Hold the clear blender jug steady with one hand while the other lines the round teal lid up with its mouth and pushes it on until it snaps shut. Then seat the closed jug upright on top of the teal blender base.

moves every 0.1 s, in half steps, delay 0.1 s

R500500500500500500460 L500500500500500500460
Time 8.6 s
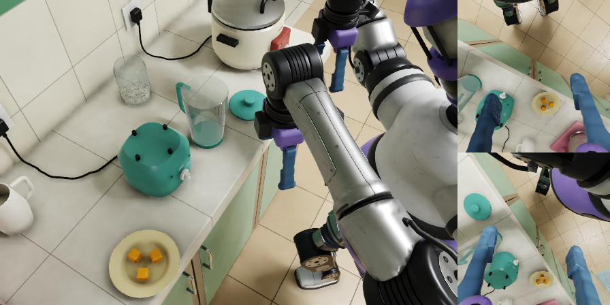C554 R551648411500600500525500403100e561607489 L521652355500600500525500403100e552611283

R492506503498510501460 L498508507506492500460
R479514507497524503460 L496520518514478497460
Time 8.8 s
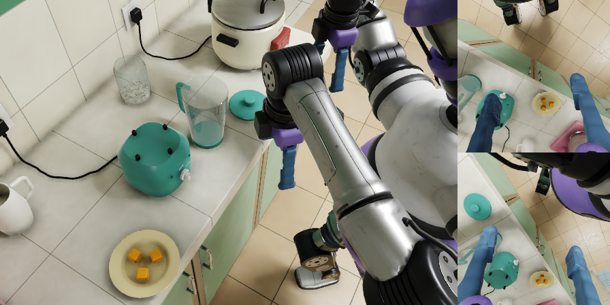C554 R550648411500600500524500403100e561607490 L521652355500600501526501403099e552611283

R466524512496540506460 L493536528524464496460
R455532516494554506471 L491548539532452495478
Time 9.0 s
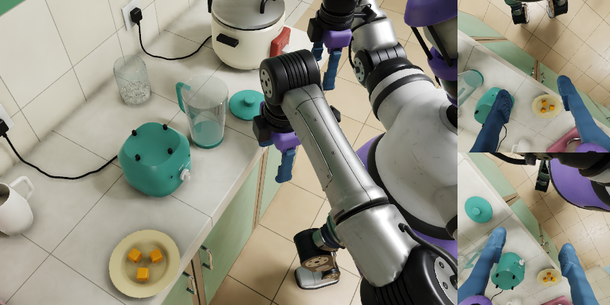C554 R547650412498600498512499401065e561609491 L520655358501600507536507407060e551612282

R447536519494562506500 L490554544537446495500
R446536521494564508500 L488552545538444495500
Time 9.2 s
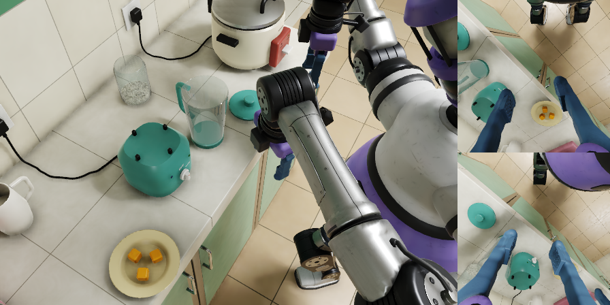C554 R542654414495600497490496401049e562612493 L519661363500598520554517418052e550616279

R448536521494562508500 L486552545538444495500e499526468
R448536521493562509500 L488552545538444495500
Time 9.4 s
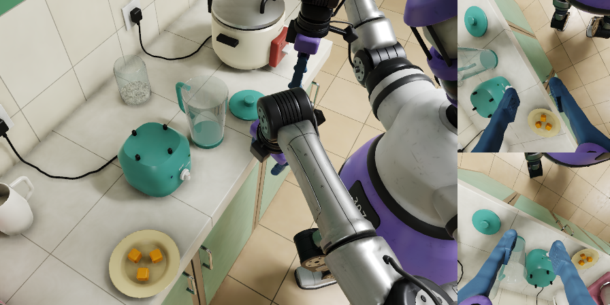C554 R536658417492600496466493406049e562615495 L518667368496594534570527434046e549620275

R448538521493564509500 L486552545539442497500
R448538521494564508500 L486552543539442497500
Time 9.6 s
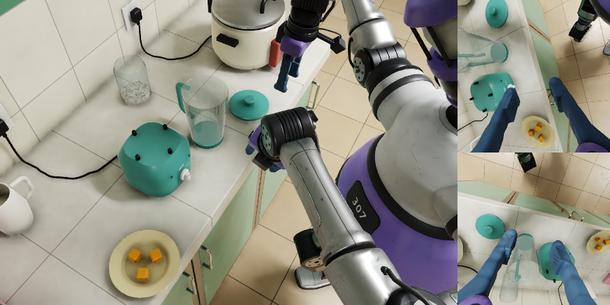C554 R530663419488599495445489417049e562618497 L516673373489588545583533456046e549622272

R449534518494560508500 L487548541537448495500
R455530518494554508500e493514505 L487542536533452497500
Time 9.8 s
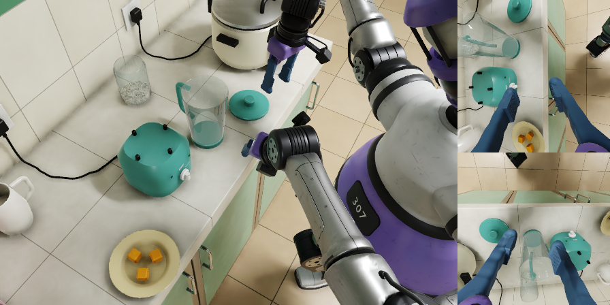C554 R524667421484599497427486433049e561620498 L515679377480582554591536480046e549623271

R459528517496550508500e489512504 L488540532531456497500
R461528516496548508500e491504499 L492540531528458496500e483518519
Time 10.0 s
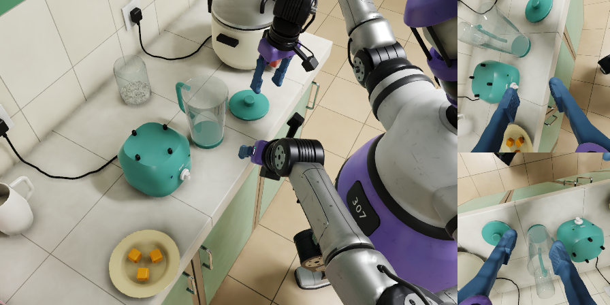C554 R520670423481598498415483450049e561621498 L513683381470575559593536501046e549622273

R461528516496546508500 L492540531528458496500e467566509
R457528515494548508500 L488542532531456497500e459600510
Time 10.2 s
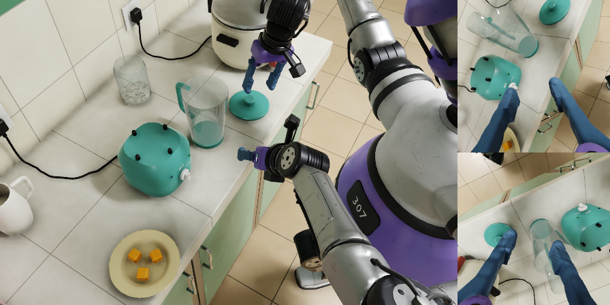C554 R515673425479598500408480466049e559622498 L513688385462570561592533519046e547623275

R454532519494556508500 L486544537535450496500
R452534521494560506500 L485548541537444495500
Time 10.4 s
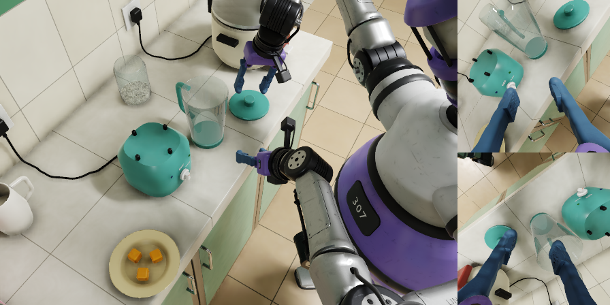C554 R510677427476597503404477485049e559622498 L511693388453563562588529538046e543633276

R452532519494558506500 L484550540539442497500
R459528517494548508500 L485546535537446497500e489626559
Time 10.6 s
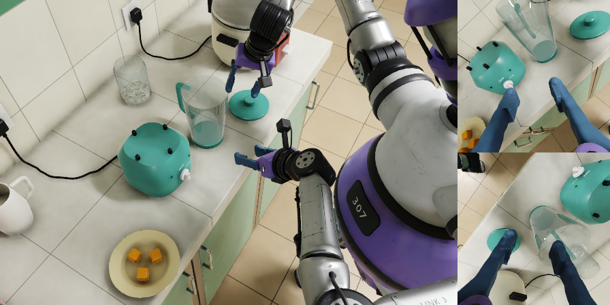C554 R505680429475597506404475509049e557620496 L510698393441556559578520560046e539649280

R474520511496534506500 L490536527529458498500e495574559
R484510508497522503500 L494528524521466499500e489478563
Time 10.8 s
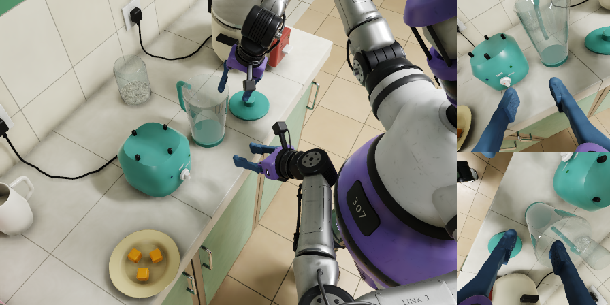C554 R501683431474596509407473525049e555619495 L508703397431549553565509575046e537664287

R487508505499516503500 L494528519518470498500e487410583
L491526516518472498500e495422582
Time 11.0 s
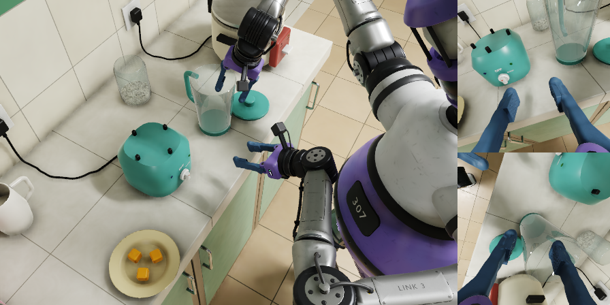C554 R499684431474596510410472532049e554619494 L508706399425545548556503583046e536663294

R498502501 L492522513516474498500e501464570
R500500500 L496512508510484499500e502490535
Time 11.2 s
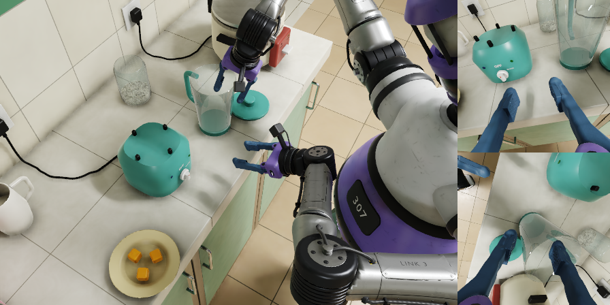C554 R499685432474596510410472534049e554618493 L506710401420542542545496589046e536653306

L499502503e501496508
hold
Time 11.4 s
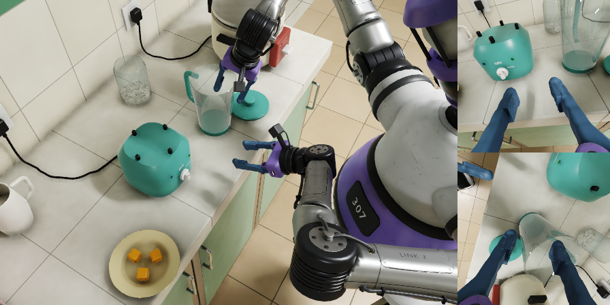C554 R499685432474596510410472534049e554618494 L506710401419541541543494590046e536653308

hold
R512500521
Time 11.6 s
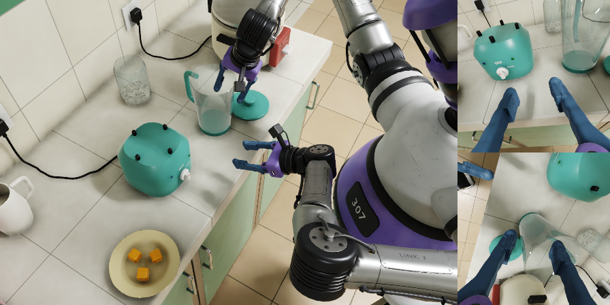C554 R499685432474596510410472534049e554619494 L506710401419542541543494590046e536653308

R522502543
R526506555
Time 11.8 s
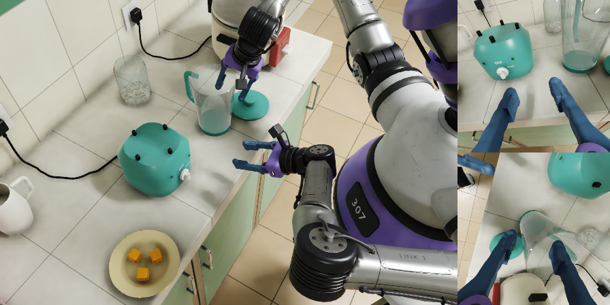C554 R500685435474596510410472534049e556621496 L506710401419542541543494590046e536653308

R523512551500500500500
R510532535
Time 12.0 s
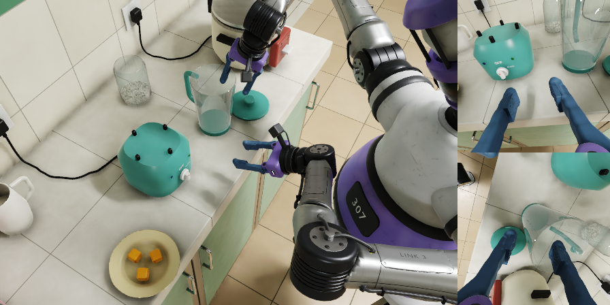C554 R503686441473596510410472534049e560631502 L506710402419542541543494590046e536653308

R496550518
R489554510
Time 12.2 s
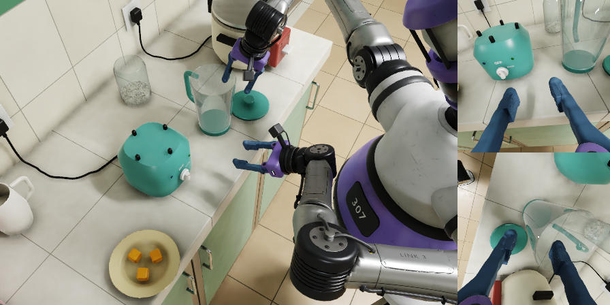C554 R503690444473596509410472534049e562643505 L506710402419542541543494590046e536653308

R487548507
R491538505
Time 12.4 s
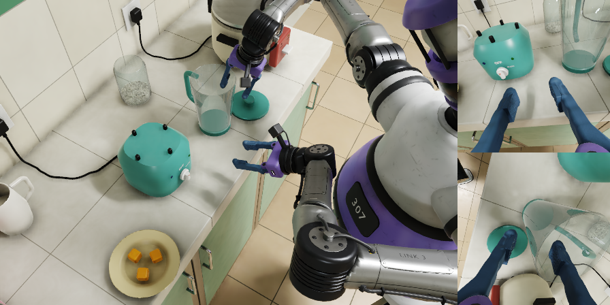C554 R502697445474596510410472534049e561649506 L506710401419542541543494590046e536653308

R492528503
R496514501
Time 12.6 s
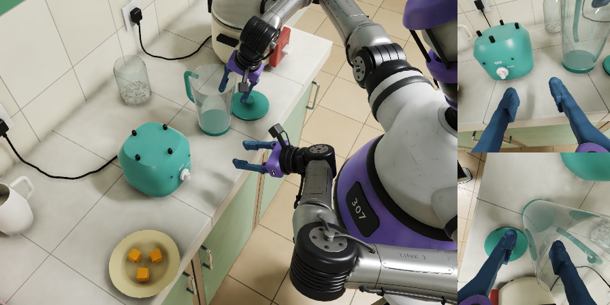C554 R501700445474596510410472534049e561651506 L506710402419542541543494590046e536653308

hold
hold
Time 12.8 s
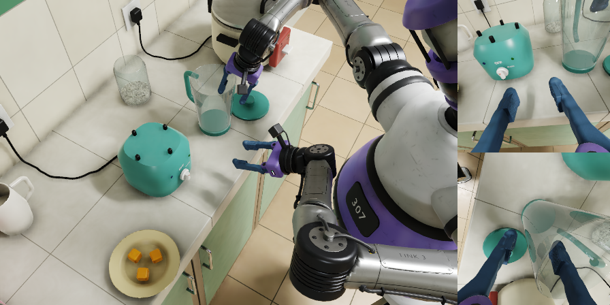C554 R501701445474596510410472534049e561651506 L506710401419542541543494590046e536653308

hold
R500500500500500500460
R500500500500500500460
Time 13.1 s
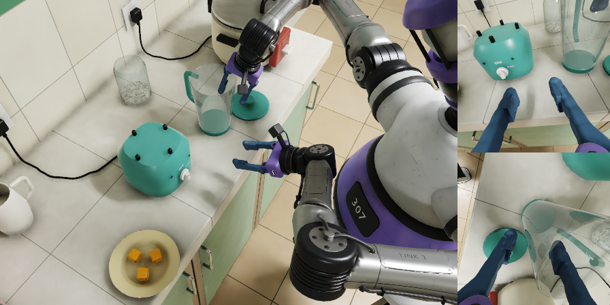C554 R501701445473596510410472534049e561652506 L506710401419542541543494590046e536653308

R500500500500500500460
R500500500500500500463
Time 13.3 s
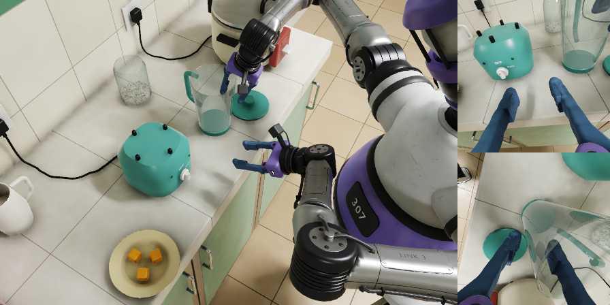C554 R501701445473596510410472534025e561652506 L506710401419542541543494590046e536653308

hold
hold
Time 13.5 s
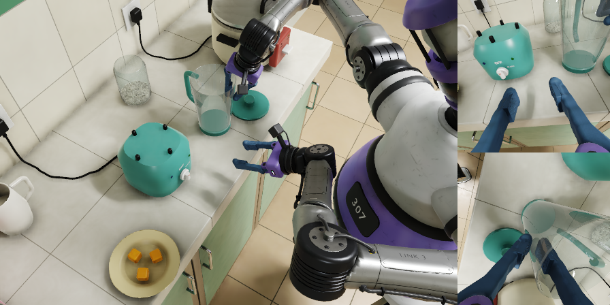C554 R501701445473596510410472534003e561652506 L506710401419542541543494590046e536653308

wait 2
R500496500
R500484500500498500500e496522501
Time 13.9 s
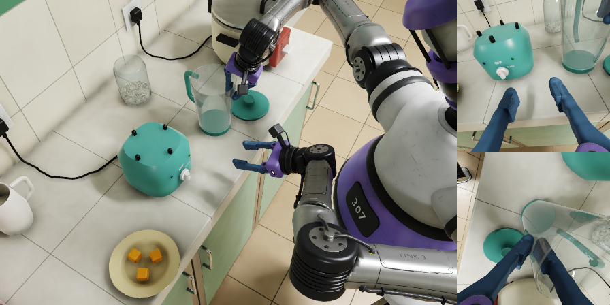C554 R501701445474596510410472534002e561652506 L506710401419542541543494590046e536653308

R503474501501494502500e499542503
R510478505501480502500e504594501
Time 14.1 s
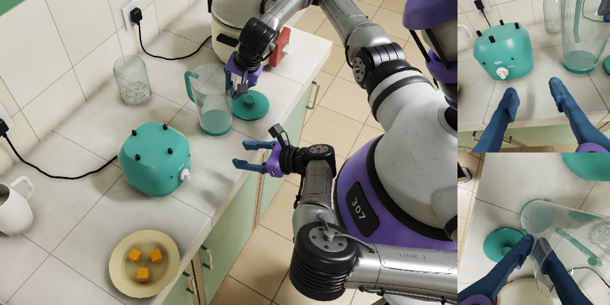C554 R501699445474596510410472533002e560654506 L506710401419542541543494590046e536653308

R517484507499468503500e510626492
R520490510498462501500e518606490
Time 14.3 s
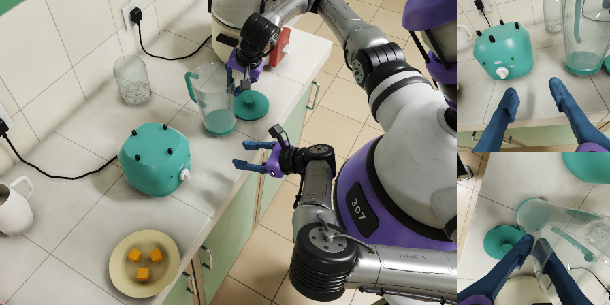C554 R502697446473596508408472527003e561663506 L506710401419542541543494590046e536653308

R524496515503454501500e535572496
R524496515503444501500e542546500
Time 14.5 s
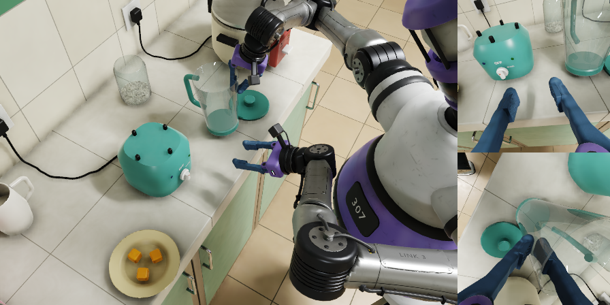C554 R504696447472596503405472514003e563676505 L506710402419542541543494590046e536653308

R522496515501440502500e547526502
R517496513501442502500e545508507
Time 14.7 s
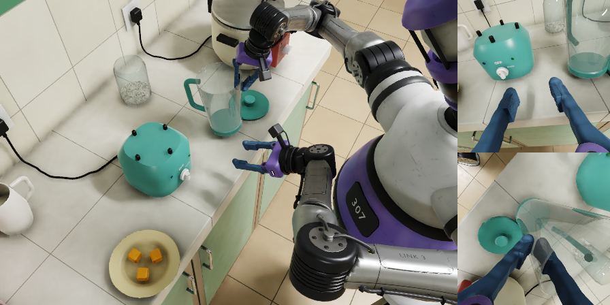C554 R507696449472596497404472493003e567681504 L506710401419542541543494590046e536653308

R512498509501442502500e534500505
R506498506501442502500e522506501
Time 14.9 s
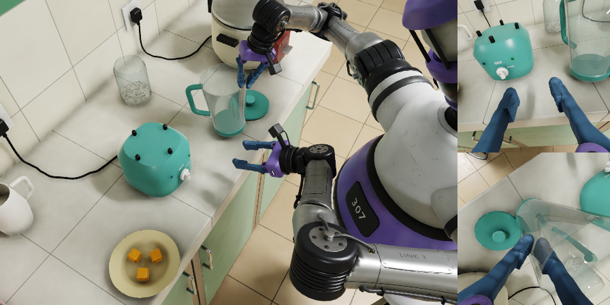C554 R509696450473596491408472472003e572683505 L506710402419542541543494590046e536653308

R501498504501442502500
R496498501501442502500
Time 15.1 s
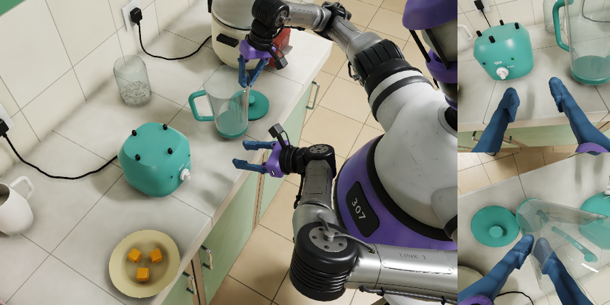C554 R510696451476596485417472452003e575683505 L506710401419542541543494590046e536653308

R492498496501442502500
R489496493501440502500
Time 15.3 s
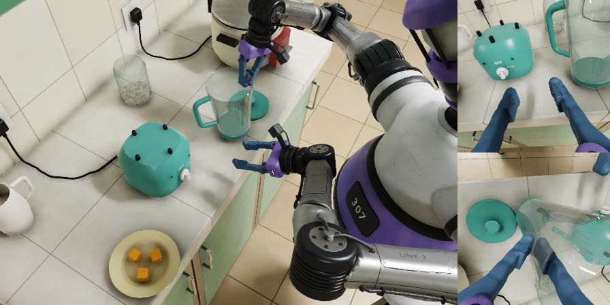C554 R509696451480596480430472434003e575683505 L506710402419542541543494590046e536653308

R485498488499440503500
R482498485499442503500
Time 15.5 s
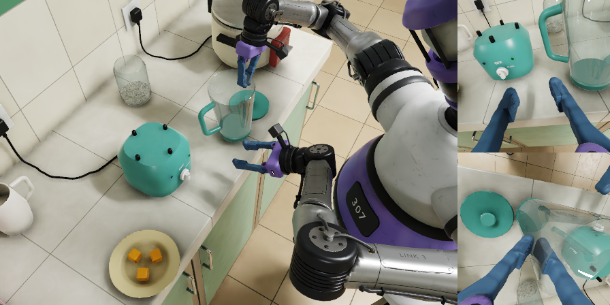C554 R508696451485596476448472420003e573681506 L506710402419542541543494590046e536653308

R484504485499450503500
R486512486499460503500
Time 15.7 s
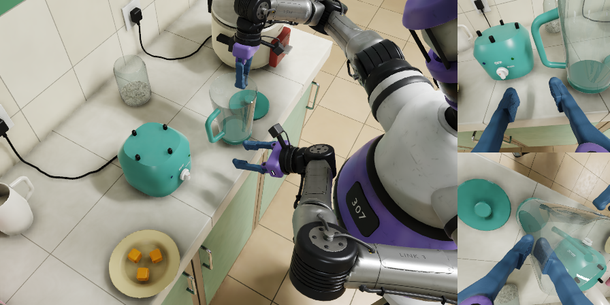C554 R506696449491596473467472410003e570677506 L506710402419542541543494590046e536653308

R492520490499476503500
R497520497
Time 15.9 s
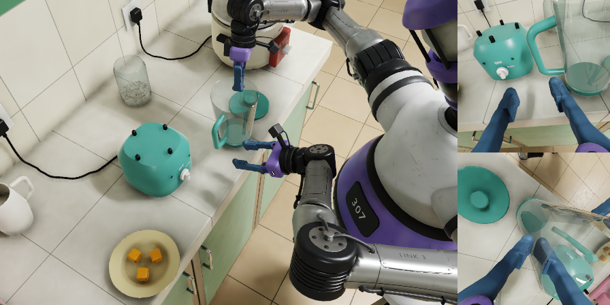C554 R505697447495596472482472406003e568673507 L506710401419542541543494590046e536653308

R500514500500498500500
hold
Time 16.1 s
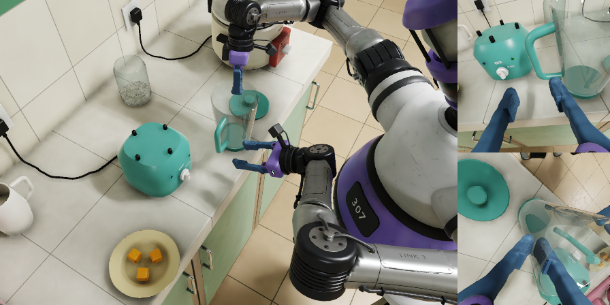C554 R504700447495596472486471405002e568674507 L506710402419542541543494590046e536653308

R500502500
hold
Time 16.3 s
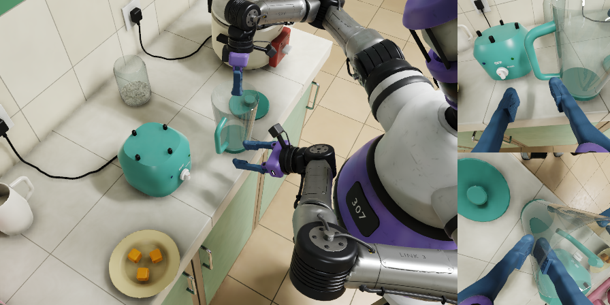C554 R504700447496596472487472405002e568674507 L506710402419542541543494590046e536653308

R501502497499500498540
R501502497499500498540
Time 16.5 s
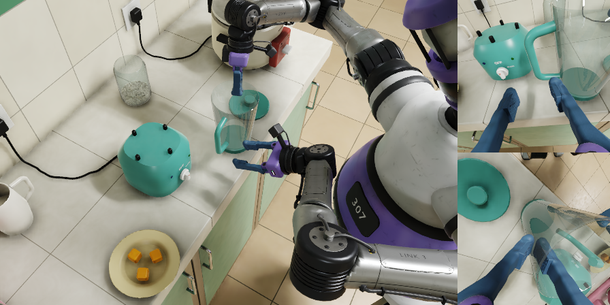C554 R504701447496596472486472405002e568674507 L506710402419542541543494590046e536653308

R500500500500500500540
R500500500500500500539
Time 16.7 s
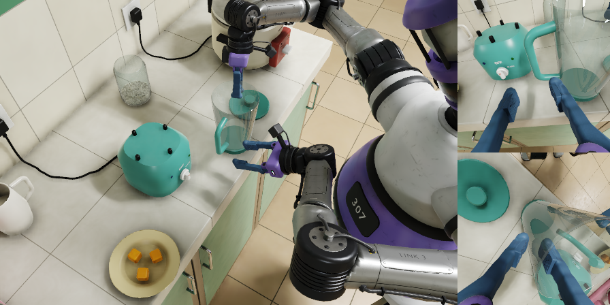C554 R504701447496596472486472405029e568673507 L506710401419542541543494590046e536653308

hold
hold
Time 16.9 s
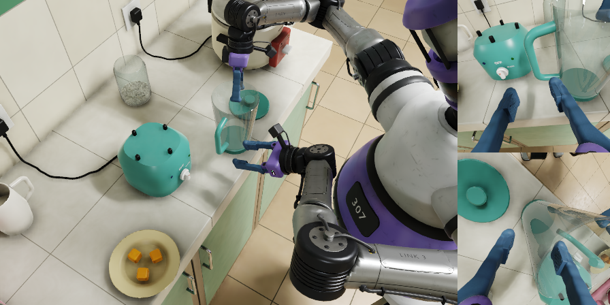C554 R504701447496596472486472405056e568673507 L506710402419542541543494590046e536653308

R501496502
R501478508
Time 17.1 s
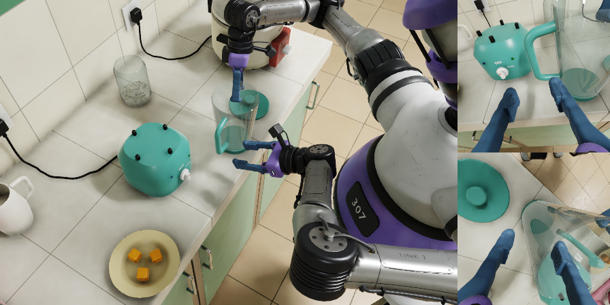C554 R504701447496596472486472405056e568673507 L506710401419542541543494590046e536653308

R501456515502500499500
R505432526506500498500
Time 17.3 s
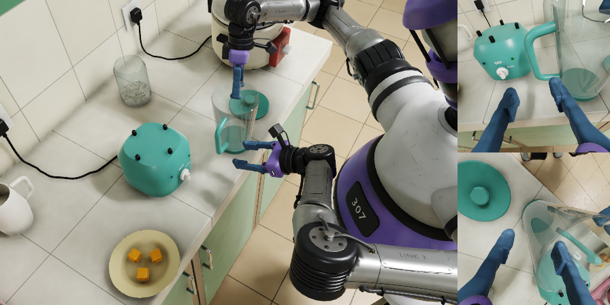C554 R505697448496596472486472405056e568673507 L506710402419542541543494590046e536653308

R511422536508498499500
R519448542510498499500
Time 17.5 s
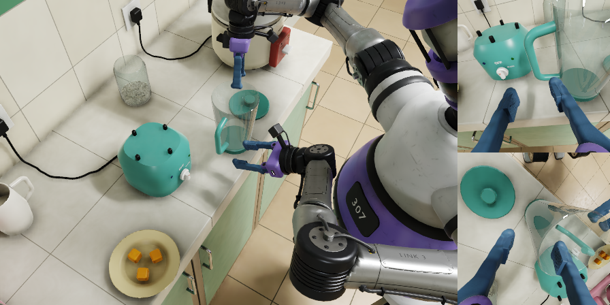C554 R505689451497597475486474404056e567671507 L506710401419542541543494590046e536653308

R522484545512500498500
R523500547514500497500e518512502
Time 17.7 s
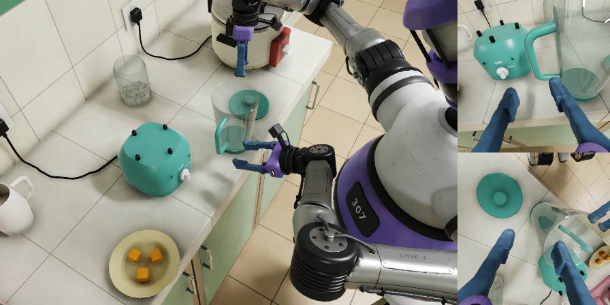C554 R508685456497598478487478403056e566671507 L506710401419542541543494590046e536653308

R524504544514500497500e528494507
R524528543516498497500e537498508
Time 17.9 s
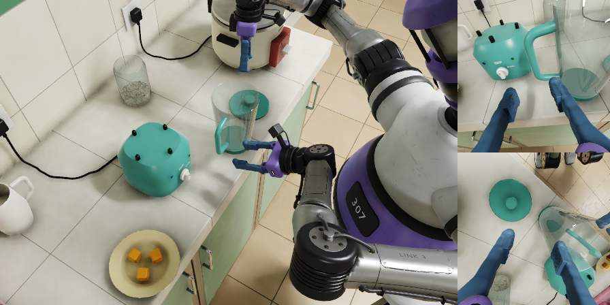C554 R510685461498599483487483402056e568673507 L506710402419542541543494590046e536653308

R524562543518498496500e546516505
R516588533516500497500e547520502 L500500500
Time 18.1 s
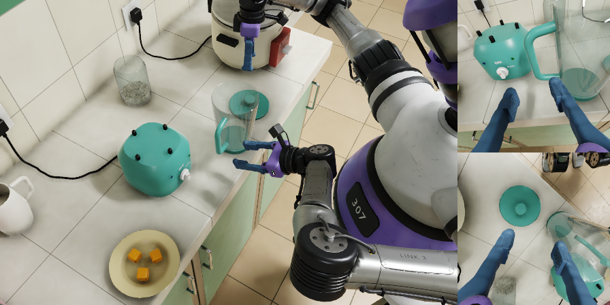C554 R513689466499599489487489401056e572673508 L506710401419542541543494590046e536653308

R508600516510500499500
R502598506508500499500
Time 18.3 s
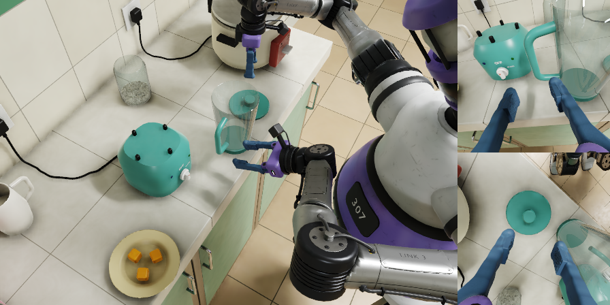C554 R514703469501600495487495401056e580676508 L506710401419542541543494590046e536653308

R501590502506500500500
R501574502504500501500
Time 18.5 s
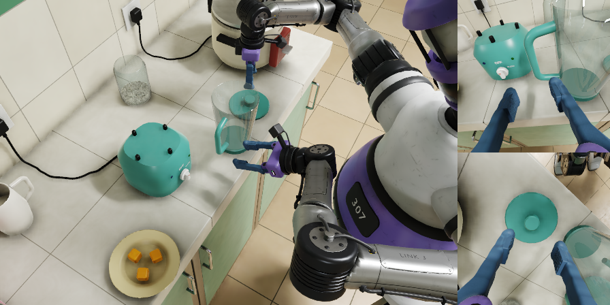C554 R514711469501600497487497401056e581677508 L506710401419542541543494590046e536653308

R501556502504500501500
R501534502
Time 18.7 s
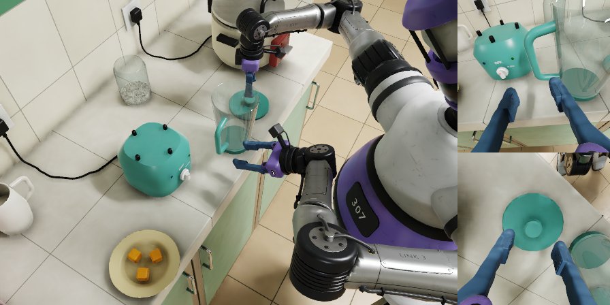C554 R514718470501600499487499401056e583678507 L506710401419542541543494590046e536653308

R500512500
hold
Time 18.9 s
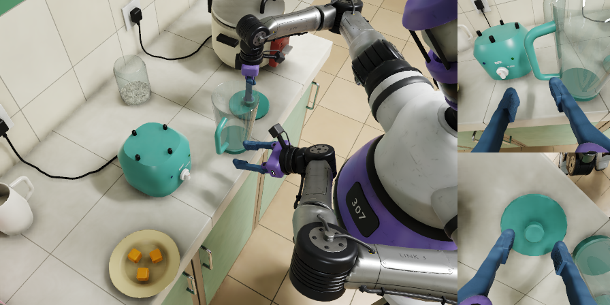C554 R515721470501600500487500401056e584679507 L506710401419542541543494590046e536653308

hold
hold
R500518500 L481500511499502498500
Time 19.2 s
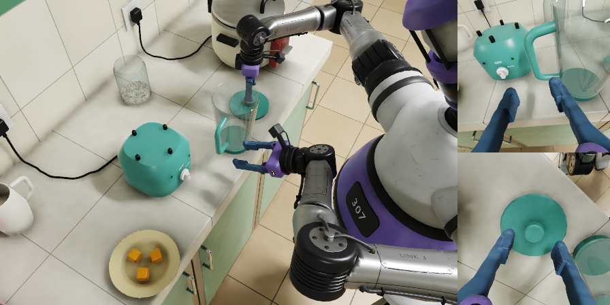C554 R515721470501600499487500401056e584679507 L506710401419542541543494590046e536653308

R500536500 L461500522
R500546500501500502500 L455500529499502498500
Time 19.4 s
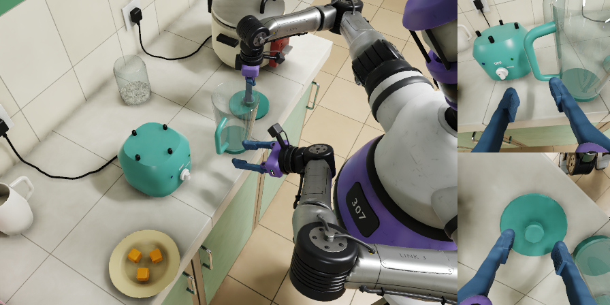C554 R515723470501600499487500401056e584679507 L505710402419542541543494590046e536653308

R500544500 L455498529
R500534500 L457498524502502499500e502500516
